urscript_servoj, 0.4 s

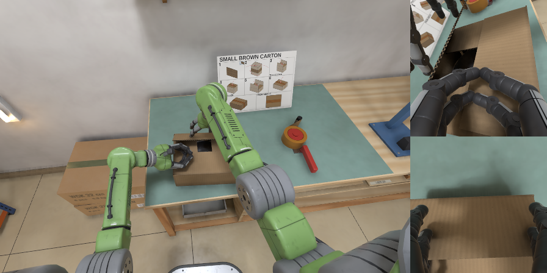R joints -16 9 74 17 25 -100 139, 635 -58 882, 29 -2 -96, -3 -100 1, 126, tips 19 -74 147, 18 74 147, -18 77 145, -18 -75 146. L joints 5 -24 63 53 82 -89 10, 539 38 848, 35 -77 -53, -90 -13 -41, 0, tips 19 8 145, 18 -5 146, -18 -11 147, -18 -1 141. Torso joints 679. Base. Head -4 52. Camera 105 -4 1520, 62 -4 -79, -7 -100 0
servoj([-0.2861, 0.1488, 1.2829, 0.2931, 0.4417, -1.7445, 2.4249]) # right
rq_move(0) # right
set_thumb([0.019, -0.074, 0.147]) # right
set_index([0.018, 0.074, 0.147]) # right
set_middle([-0.018, 0.077, 0.145]) # right
set_ring([-0.018, -0.075, 0.146]) # right
servoj([0.0885, -0.4244, 1.1076, 0.9316, 1.4314, -1.5570, 0.1828]) # left
rq_move(255) # left
set_thumb([0.019, 0.008, 0.145]) # left
set_index([0.018, -0.005, 0.146]) # left
set_middle([-0.018, -0.011, 0.147]) # left
set_ring([-0.018, -0.001, 0.141]) # left
set_torso([0.679])
set_base([0.000, 0.000, 0.0000])
set_head([-0.0683, 0.9054])

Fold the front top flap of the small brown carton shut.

servoj([-0.2925, 0.0769, 1.2453, 0.3210, 0.4005, -1.6471, 2.3993]) # right
set_middle([-0.018, 0.072, 0.147]) # right
set_ring([-0.018, -0.074, 0.147]) # right
servoj([0.0866, -0.4231, 1.0928, 0.9256, 1.4346, -1.5441, 0.1679]) # left
set_thumb([0.019, 0.005, 0.144]) # left
set_index([0.018, -0.002, 0.145]) # left
set_middle([-0.018, -0.005, 0.144]) # left
set_ring([-0.018, 0.007, 0.144]) # left
set_base([0.000, 0.000, 0.0005])
